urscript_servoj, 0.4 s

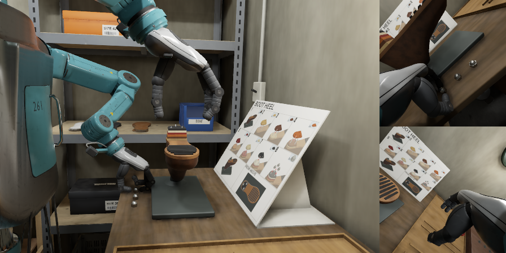R joints 107 63 -84 137 -111 91 -101, 414 -230 267, 0 0 -100, 100 -10 0, 69, tips 15 5 124, 21 89 126, 4 89 125. L joints 82 27 -123 130 17 -84 116, 346 86 -3, 1 0 -100, -99 11 -1, 11, tips 18 -28 106, 18 -64 107, 6 -43 74. Torso joints 344. Base. Camera 308 -702 314, 24 96 -15, 97 -24 2
servoj([1.8694, 1.0919, -1.4585, 2.3961, -1.9326, 1.5855, -1.7624]) # right
rq_move(71) # right
set_thumb([0.015, 0.005, 0.124]) # right
set_index([0.021, 0.089, 0.126]) # right
set_middle([0.004, 0.089, 0.125]) # right
servoj([1.4253, 0.4741, -2.1488, 2.2694, 0.2974, -1.4717, 2.0170]) # left
rq_move(225) # left
set_thumb([0.018, -0.028, 0.106]) # left
set_index([0.018, -0.064, 0.107]) # left
set_middle([0.006, -0.043, 0.074]) # left
set_torso([0.344])
set_base([0.000, 0.000, 0.0000])

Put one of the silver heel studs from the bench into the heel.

servoj([1.8699, 1.0912, -1.4580, 2.3949, -1.9319, 1.5858, -1.7631]) # right
set_thumb([0.016, 0.004, 0.124]) # right
set_middle([0.004, 0.088, 0.125]) # right
servoj([1.4269, 0.4752, -2.1463, 2.2587, 0.3132, -1.4576, 2.0096]) # left
rq_move(239) # left
set_thumb([0.018, -0.030, 0.106]) # left
set_index([0.018, -0.061, 0.108]) # left
set_middle([0.006, -0.043, 0.075]) # left
